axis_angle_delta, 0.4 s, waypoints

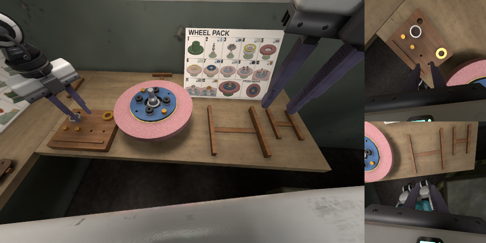R 300 -210 303, 0 0 -100, -42 -91 0, 35. L 462 316 133, 0 0 -100, 75 -66 0, 30. Base. Head -5 54. Camera 143 -7 484, 58 -6 -81, -9 -100 0

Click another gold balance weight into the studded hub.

right position: 0.0 0.0 0.0; rotation: -0.99 0.09 0.14 0.1
left position: 0.4 7.2 -5.1; rotation: 0.09 0.03 1.00 2.2
base: 0.0 0.0 0.0
head: -0.1 0.0
